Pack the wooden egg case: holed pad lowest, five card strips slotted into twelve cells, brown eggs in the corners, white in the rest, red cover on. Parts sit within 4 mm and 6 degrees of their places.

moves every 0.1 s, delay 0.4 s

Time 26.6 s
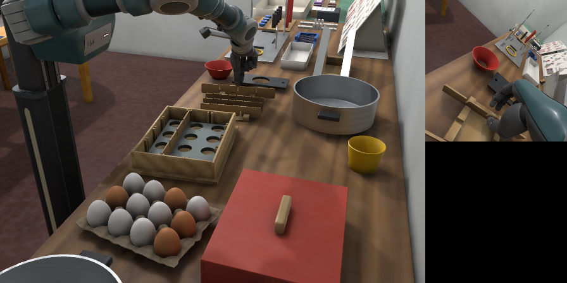C530 R518629563500600500519500598014t515532624i524561625m507561625r490540566l479540559e478542476

Rt500504500i499495500m500494500
Ri499495500
Rt500504500
Rt500503499i500499499m499498498
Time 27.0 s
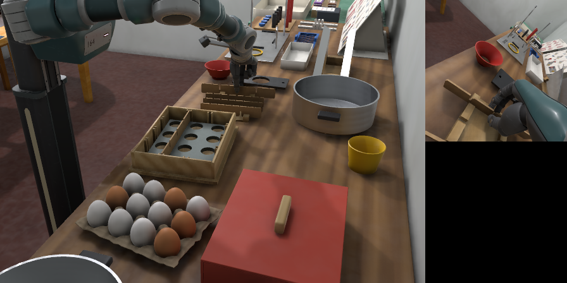C530 R518633563500600500520500598004t515536624i524555625m507555625r490540566l479540559e479546476

R499499500t500508497i499497498m499496497r500500498l500500498
R499496500t501510496i499496498m499495497r500500497e500505496
R499488501l501500497e499504493
R499479500500499500500i499495498r500500497e498500491
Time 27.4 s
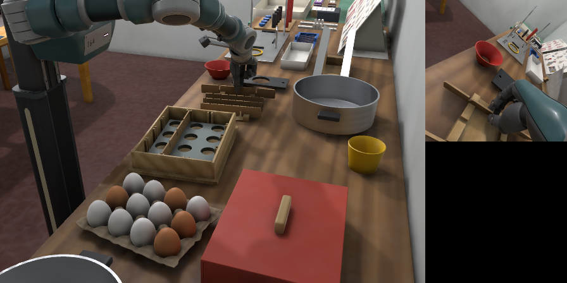C530 R518633563501600500520500598000t515537625i524552626m507552626r490540566l479540559e479545476

R497468494500494500500r500500497l501500498e496497485
R494463487500488501500m500495498l500500498
R490471473500482501500r500500497l500500498
R487483460500478501500
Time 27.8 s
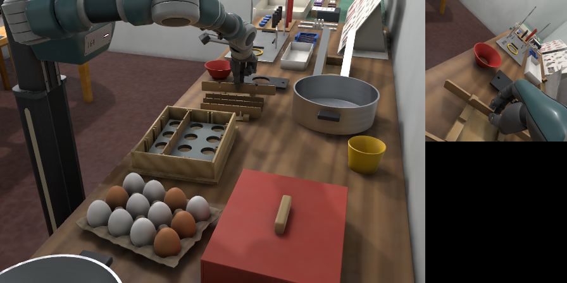C530 R518626562501600500518500598000t515538624i524552625m506552625r490540562l479540556e478546473

R484493453500476501500r500501497l500501498
R483498452500475501500
R483501452500475502500
R483501453500475502500r500501498l500501498
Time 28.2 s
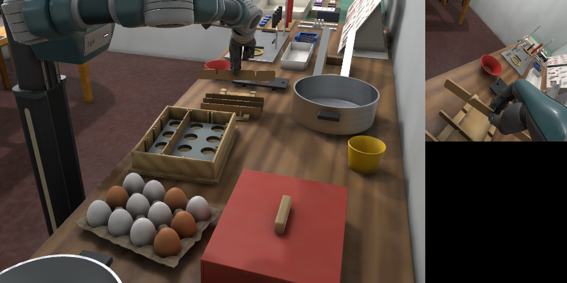C530 R515616551500600500494500600000t515538624i524552625m507552625r490540560l479540554e475547461

R483501453500475501500
R483501453501475501500
R483501453501475502500r499502499
R484501453500475502500
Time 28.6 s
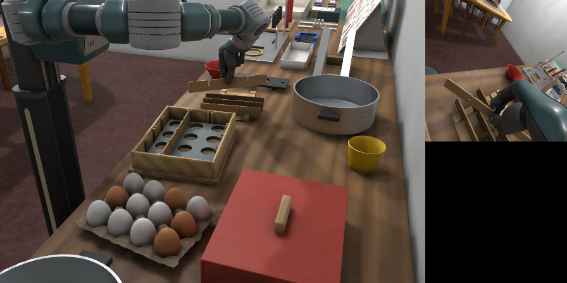C530 R507615528498600501454499589000t515538624i524552625m507552625r490541557l478541552e469553449

R484501453500475501500
R484501453500475501500e489495487
R483500453500475501500e488492487
R484500454500476501500
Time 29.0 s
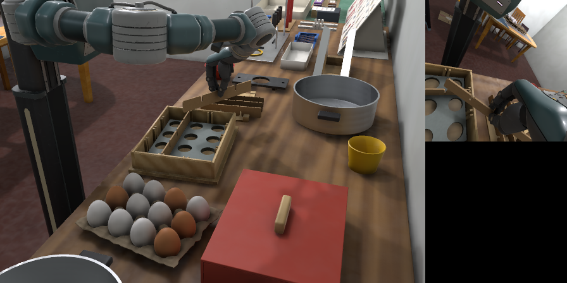C530 R500615507497600502425496566000t515538624i524552625m507552625r490543556l478542551e464555440

R486502461500479501500
R489503470500483501500
R494502484500490501500
R497501496
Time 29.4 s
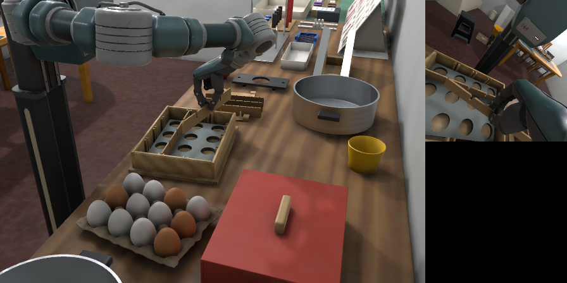C530 R494615488496600502408495539000t515538624i524552625m507552625r490543556l478542551e458553433

hold
hold
hold
hold
